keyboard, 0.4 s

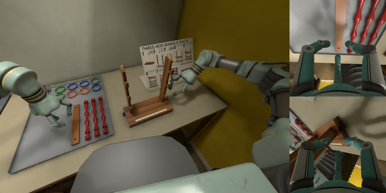R 179 454 443, -60 76 -24, 67 32 -67, 40, tips 0 -28 146, 24 14 146, -24 14 146. L -387 431 245, 0 100 -1, 57 1 82, 45, tips 0 31 146, 27 -15 147, -26 -15 147. Base. Head -10 48. Camera 551, 0 75 66, 100 0 0

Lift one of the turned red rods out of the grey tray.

R> a4 r3 s4 x1 L> a4 s4 B -27 55 -8.4
